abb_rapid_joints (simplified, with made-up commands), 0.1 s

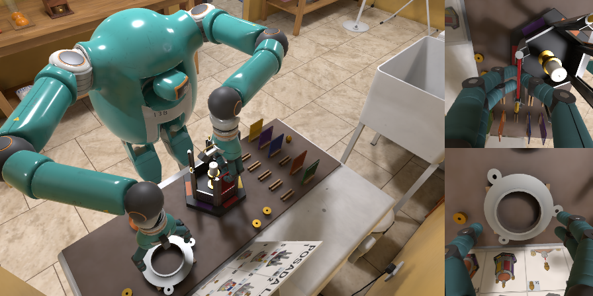R joints 86 65 -70 85 93 -87 -52, 536 -286 87, -1 1 -100, 0 100 1, 104, tips 0 -61 145, 12 60 147, -12 60 147. L joints 108 27 -75 77 -85 91 -109, 493 -44 157, 5 1 -100, -100 2 -5, 2, tips 0 10 145, 12 -9 146, -12 -9 147. Torso joints 468. Base. Camera 847 -362 777, -51 44 -74, 65 76 0
T_ROB_R: MoveAbsJ [86.3,65.2,-70.4,84.7,93.2,-86.7,-51.7], v10, fine, tool0;
T_ROB_R: g_MoveTo 103.8;
T_ROB_R: Set_thumb [0.0,-60.9,145.4];
T_ROB_R: Set_index [11.5,60.1,146.9];
T_ROB_R: Set_middle [-11.5,59.9,146.5];
T_ROB_L: MoveAbsJ [108.1,27.0,-74.8,76.5,-84.9,90.8,-109.0], v10, fine, tool0;
T_ROB_L: g_MoveTo 1.7;
T_ROB_L: Set_thumb [0.0,9.7,145.4];
T_ROB_L: Set_index [11.5,-9.3,146.5];
T_ROB_L: Set_middle [-11.5,-8.9,147.0];
Set_torso [468.1];
Set_base [0.0,0.0,0.0];

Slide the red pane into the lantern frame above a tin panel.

T_ROB_R: g_MoveTo 104.3;
T_ROB_R: Set_thumb [0.0,-61.4,146.1];
T_ROB_R: Set_index [11.5,60.5,146.8];
T_ROB_R: Set_middle [-11.5,59.6,147.2];
T_ROB_L: MoveAbsJ [108.2,27.1,-74.7,76.5,-84.9,90.9,-109.1], v10, fine, tool0;
T_ROB_L: g_MoveTo 8.1;
T_ROB_L: Set_thumb [0.0,14.6,145.4];
T_ROB_L: Set_index [11.5,-15.4,146.4];
T_ROB_L: Set_middle [-11.5,-15.0,147.0];
Set_base [-0.1,0.0,0.0];
